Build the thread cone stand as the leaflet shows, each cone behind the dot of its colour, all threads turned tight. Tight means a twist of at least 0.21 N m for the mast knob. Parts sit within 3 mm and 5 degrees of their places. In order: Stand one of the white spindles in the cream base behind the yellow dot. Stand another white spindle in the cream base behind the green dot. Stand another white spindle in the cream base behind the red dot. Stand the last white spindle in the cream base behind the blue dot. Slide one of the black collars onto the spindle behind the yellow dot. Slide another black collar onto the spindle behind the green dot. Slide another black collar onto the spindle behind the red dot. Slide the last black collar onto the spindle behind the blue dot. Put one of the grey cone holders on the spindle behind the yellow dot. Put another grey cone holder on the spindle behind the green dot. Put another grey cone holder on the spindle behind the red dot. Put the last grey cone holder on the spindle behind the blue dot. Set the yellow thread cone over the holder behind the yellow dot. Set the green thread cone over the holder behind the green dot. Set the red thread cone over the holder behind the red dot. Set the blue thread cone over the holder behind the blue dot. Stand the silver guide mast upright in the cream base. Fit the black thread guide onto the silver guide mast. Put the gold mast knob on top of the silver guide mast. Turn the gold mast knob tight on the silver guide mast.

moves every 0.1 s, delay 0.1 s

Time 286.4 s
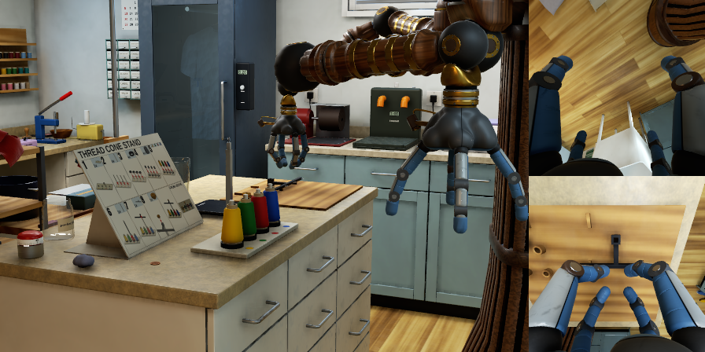C510 R518606922500600500593500538045t500468679i532500679m500532679r468500679e606478912 L582571569500600500518500598195t500610679i610500679m500390679r390500679e518511648

hold
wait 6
R501503500
R501509501
R501518501
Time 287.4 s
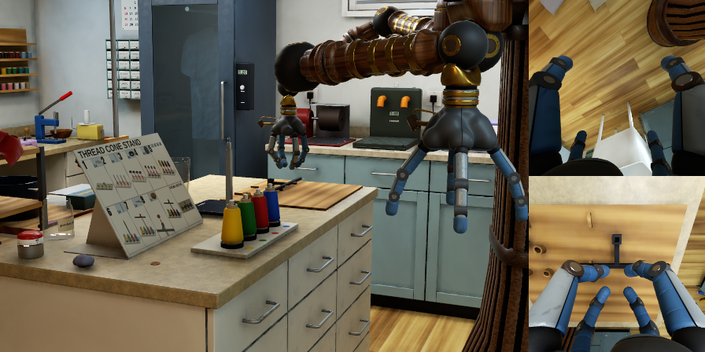C510 R518606921500600500593500538045t500468679i532500679m500532679r468500679e606479912 L582571569500600500518500598195t500610679i610500679m500390679r390500679e518511648

R501526501e495524502
R501528501e499532504
R501526501e499527502
R501519500e496518500
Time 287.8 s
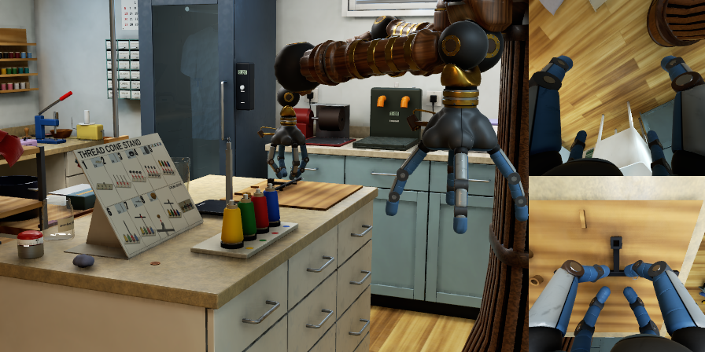C510 R518617922501600499593500538045t500468679i532500679m500532679r468500679e605488914 L582571569500600500518500598195t500610679i610500679m500390679r390500679e518511648

R501511499
R501504499
hold
hold
